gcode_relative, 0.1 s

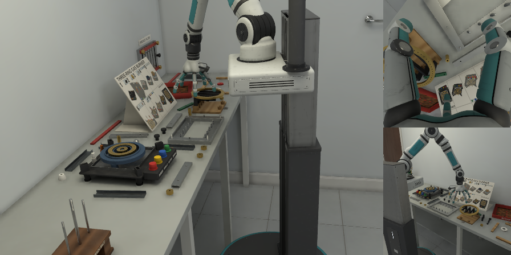R 341 -387 146, 5 0 -100, 98 -18 5, 158, tips 0 -99 141, 94 -31 141, 58 80 141, -59 80 141, -94 -30 141. Base. Camera 146 1563 735, 11 -92 -37, -99 -8 -8

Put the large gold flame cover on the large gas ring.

G91 G1 X-11.4 Y-24.8 Z0.5 A-0.1 B-0.2 C0.3 S158.1
